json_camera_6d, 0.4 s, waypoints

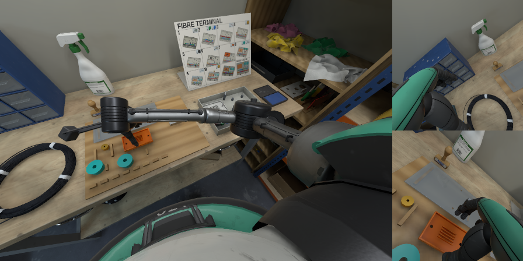R -230 11 478, -2 58 81, -45 -73 51, 75, tips 15 2 124, 24 92 126, 6 92 126, -10 40 66, -22 39 60. L -463 -77 121, -1 57 82, 45 73 -51, 96, tips 15 12 123, 21 -106 124, 4 -106 125, -13 -107 122, -28 -104 102. Base. Head -18 52. Camera 1364, 2 -57 -82
{"right": {"position": [-0.230, 0.011, 0.478], "rotation": [-0.894, 0.354, -0.274, -0.447, -0.733, 0.513], "gripper": 0.075, "thumb": [0.015, 0.002, 0.124], "index": [0.024, 0.092, 0.126], "middle": [0.006, 0.092, 0.126], "ring": [-0.010, 0.040, 0.066], "little": [-0.022, 0.039, 0.060]}, "left": {"position": [-0.463, -0.077, 0.121], "rotation": [0.891, -0.367, 0.268, 0.454, 0.734, -0.505], "gripper": 0.096, "thumb": [0.015, 0.012, 0.123], "index": [0.021, -0.106, 0.124], "middle": [0.004, -0.106, 0.125], "ring": [-0.013, -0.107, 0.122], "little": [-0.028, -0.104, 0.102]}, "base": [0.000, 0.000, 0.000], "head": [-0.307, 0.906]}

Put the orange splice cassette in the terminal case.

{"right": {"position": [-0.231, 0.031, 0.504], "rotation": [-0.901, 0.344, -0.266, -0.434, -0.737, 0.518], "gripper": 0.075, "thumb": [0.015, 0.002, 0.124], "index": [0.024, 0.092, 0.126], "middle": [0.006, 0.092, 0.126], "ring": [-0.010, 0.040, 0.065], "little": [-0.021, 0.039, 0.060]}, "left": {"position": [-0.463, -0.077, 0.121], "rotation": [0.891, -0.367, 0.268, 0.454, 0.734, -0.505], "gripper": 0.096, "thumb": [0.015, 0.012, 0.123], "index": [0.021, -0.106, 0.124], "middle": [0.004, -0.106, 0.125], "ring": [-0.013, -0.107, 0.122], "little": [-0.028, -0.104, 0.102]}, "base": [0.000, 0.000, 0.000], "head": [-0.307, 0.906]}
